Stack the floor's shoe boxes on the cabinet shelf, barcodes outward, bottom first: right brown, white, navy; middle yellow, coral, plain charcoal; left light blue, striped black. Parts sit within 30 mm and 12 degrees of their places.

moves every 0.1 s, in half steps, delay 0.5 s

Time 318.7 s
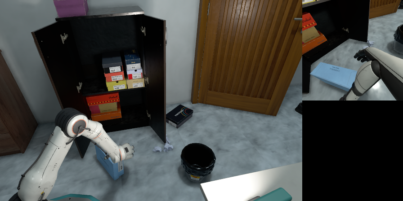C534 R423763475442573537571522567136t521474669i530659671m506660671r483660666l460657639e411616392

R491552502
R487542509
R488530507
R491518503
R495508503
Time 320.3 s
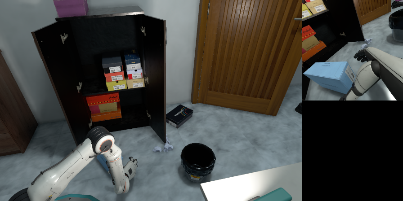C534 R427785467441557558574510566136t521474669i530657672m506658672r483660667l460655640e433647396

R482514518m500498500r500497500l500497501
R483516516t500510501i500495501m500496500
R485514516t500499500i501500500m500499500l499500500
R485512516t500507501i500496500m500497500l500501500
R485512514t500496499i500501499m499500500l500509496
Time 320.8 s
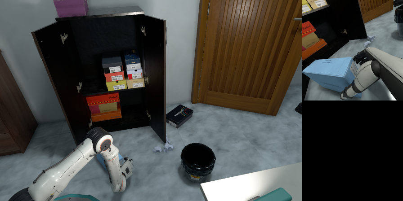C534 R420793474441556558575510566127t521492677i530639678m506641678r483642673l461641649e428655404

R491508508t500503500i500499500m500498500l500504498
R498500501t500496499i500503500m500501500l500496502
hold
hold
hold
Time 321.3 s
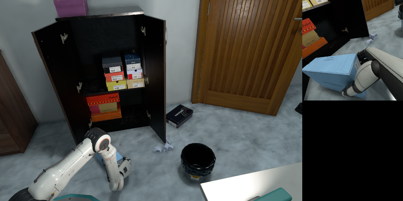C534 R415797479441556558575510566118t521498678i530636679m506638678r483639673l460640650e424660409

Rt500503500i500496500m500495500r499495500l500496502
hold
Rt500503500i500497500m500495500r500495500l500496502
Rt500503500i500497500m500495500r500495500l500497501
Rt500503500i500497500m500495500r500495500l500496502
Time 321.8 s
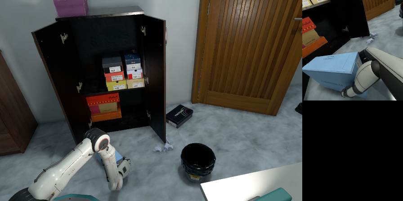C534 R414799480442556558575509566120t521496677i530638678m506638678r483639673l461638650e423661410

Rt500503500i500497500m500495500r500495500l500494502
Rt500503500i500497500m500495500r500495500l500495501
Ri500497500m500495500r500495500l500493501
Rt500503500i500497500m500495500r500495500l500495500
Ri500497500m500495500r500495500l500496500
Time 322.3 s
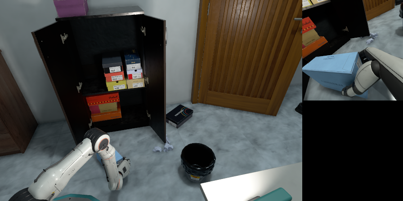C534 R414799480442556558575509566111t521500677i530633678m506631678r482632673l461632653e423661410

Rt500503500i500497500m500495500r500495500l500496500
Ri500497500m500495500r500495500l500496500
Rt500503500i500497500m500495500r500495500l500496500
Ri500496500m499500500r500495500l499497500
Rt500498500m500501500r500501500l499496500
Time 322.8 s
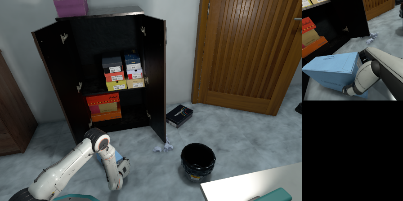C534 R414799480442556558575509566099t521505677i530628678m506623678r482624673l461621655e423661410

Ri500496500r500501500l500496500
Ri500496500l500502500
Ri500496500
Rt500499500i500496500
Ri500496500
Ri501500500l500501500
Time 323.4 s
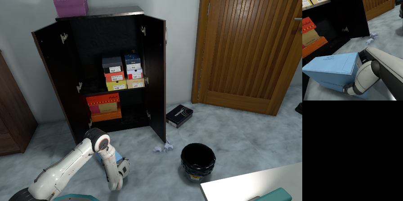C534 R414799480442556559575509566092t521506677i530621678m506618678r482618673l461614655e423661410

Rt501513500i500495499m500497499r500498500
Rt501526499i500489499m500493499r500497500l501500500
Rt502533497i499483498m500491498r500495500l500499500
R500498500t501530498m500491499
Rt501533497i499479498m500487499
Rr501495499
Rl500499500
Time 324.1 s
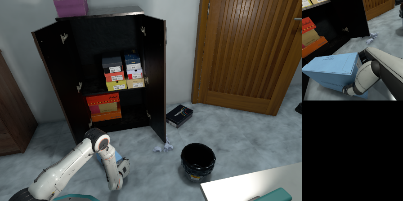C534 R414799480442556559575509566089t521507677i530616678m506618678r482618673l461617655e423661410

Rm500489498
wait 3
R500498500
R503498503497500503500
R508496507493500508500
R513496512488500511500
R516496515485500514500
R520496516485500516500t500534496m501489498l500499500
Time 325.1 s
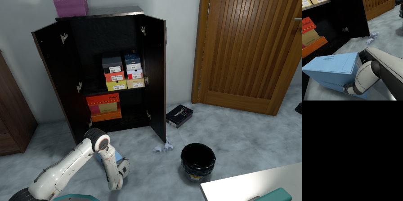C534 R414799480442556559575509566085t522510677i529616678m505616678r482616672l461615655e423661410

R520496516485500516500
R520496516485500514500
R520496516485500514500
R520496516485500516500
R520498516485500516500
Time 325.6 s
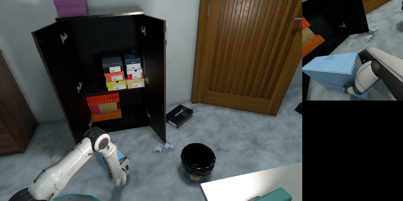C534 R417798483436555554573523564085t522509677i529615678m505616678r482616672l461615655e423658408

R522500517485500514500
R522500517485500514500
R522500517485500514500t499534496
R522500517487500515500
R520500516487500515500
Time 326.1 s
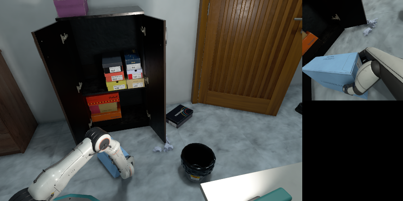C534 R422798487427551546567543560085t522509677i529615678m506616678r483616672l461615655e425657407

R520502516485500514500
R520500518485502514500
R520502516487502517500
R518500516487500517500
R516494515487500515500
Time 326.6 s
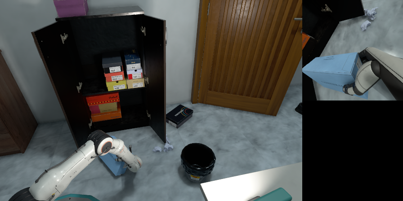C534 R427799491419544538559561553085t521509677i529615678m506616678r483616672l461615655e427662406

R515470513490500514500
R512446510492500512500
R508420507
R501404502499500502500
R498394499501500502500
